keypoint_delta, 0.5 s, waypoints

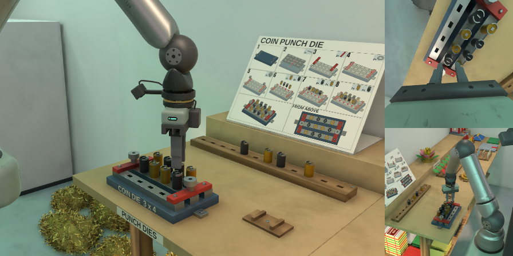R -25 303 752, 0 100 0, 17 0 99, 30. Base. Camera 405, 0 29 96, 100 -1 0

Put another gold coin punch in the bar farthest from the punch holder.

R640497616500499499499499499
